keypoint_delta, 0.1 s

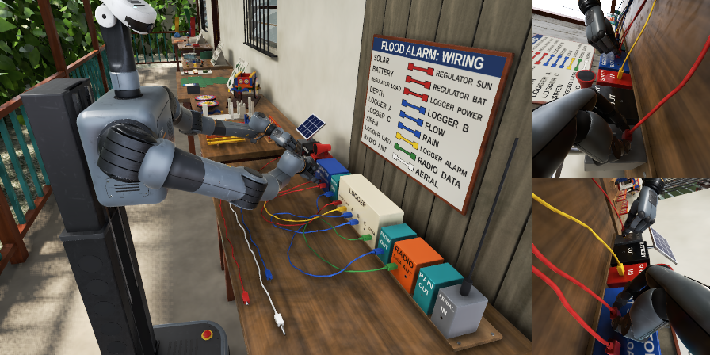R 190 618 1201, 66 74 16, -2 -19 98, 1, tips 14 34 123, 24 57 125, 6 45 63, -14 43 57. L 122 618 1473, 64 74 19, -47 19 86, 1, tips 14 -34 123, 24 -57 125, 6 -45 64, -14 -43 57. Base. Camera 1499, 0 45 89, 100 1 0

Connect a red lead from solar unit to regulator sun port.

R514505500499498502500500493t506528488i498473486m500500501r500500500 L512503501502499496498501504t507473489i498526487m500500501r500500500 B500500501
